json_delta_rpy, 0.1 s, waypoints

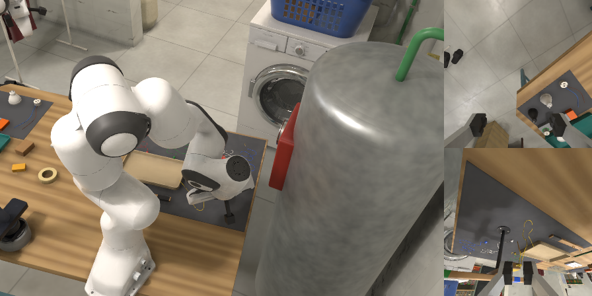R 295 -560 131, 32 27 -91, -65 76 0, 13. L 722 419 227, 6 -2 -100, -62 -79 -2, 80. Camera -525 -775 1218, 68 17 -72, 32 -95 7

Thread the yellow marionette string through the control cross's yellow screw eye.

{"right": {"position": {"x": 0.5, "y": -0.1, "z": 0.5}, "rotation": {"roll": 0.0, "pitch": 0.1, "yaw": 0.0}}, "left": {"position": {"x": 0.0, "y": -0.2, "z": 0.0}, "rotation": {"roll": 0.0, "pitch": 0.0, "yaw": -0.8}}}
